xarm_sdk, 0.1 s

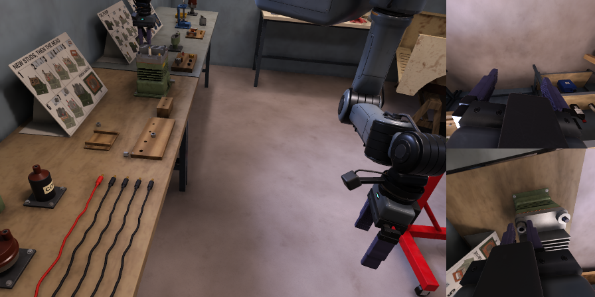R 9 -809 214, 0 1 -100, -66 75 0, 26. L 361 441 192, 13 -4 -99, 87 48 9, 94. Base. Camera 880 488 673, -63 -54 -57, -69 72 8
right.set_servo_cartesian([9.4, -808.6, 214.4, 180.0, 0.4, -138.5])
right.set_gripper_position(237)
left.set_servo_cartesian([361.2, 440.8, 192.3, 174.7, 5.4, 118.2])
left.set_gripper_position(850)
base.move(0.0, 0.0, 0.0)

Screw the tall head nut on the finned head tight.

right.set_servo_cartesian([9.4, -808.7, 214.6, 180.1, -0.1, -131.5])
right.set_gripper_position(286)
left.set_servo_cartesian([361.2, 440.9, 192.4, 174.7, 5.4, 118.2])
base.move(-0.1, 0.0, 0.0)
